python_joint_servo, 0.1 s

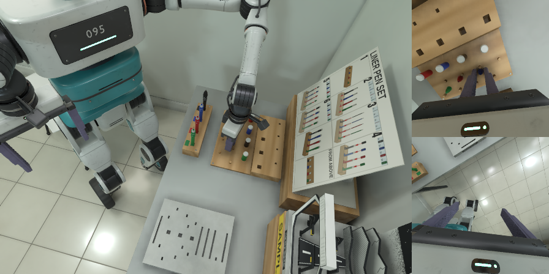R joints -17 133 38 133 -50 73 -123, 297 -224 261, 0 0 -100, 0 -100 0, 128. L joints 95 45 -117 98 -90 66 -108, 466 246 24, 0 0 -100, 35 -94 0, 22. Torso joints 367. Base. Camera 747 -195 817, -38 41 -83, 66 75 7
right.servo_j([-0.292, 2.314, 0.659, 2.324, -0.876, 1.271, -2.138])
right.gripper.move(0.128)
left.servo_j([1.664, 0.793, -2.048, 1.716, -1.566, 1.152, -1.882])
left.gripper.move(0.022)
torso.move(0.367)
base.move(0.000, 0.000, 0.000)

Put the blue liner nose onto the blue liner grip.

left.gripper.move(0.000)
